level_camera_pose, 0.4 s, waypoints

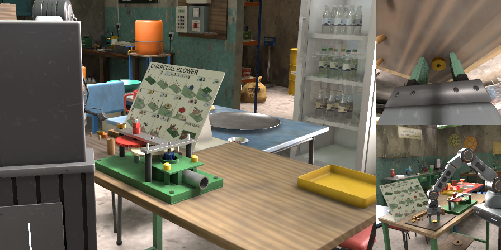R -383 449 1561, 0 100 0, -1 0 -100, 47. Base. Camera 474, 0 24 97, 100 -1 0
R404612640500600500499500400047 B500500500

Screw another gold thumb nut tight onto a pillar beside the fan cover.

R404612640500600499500499400041 B501500500
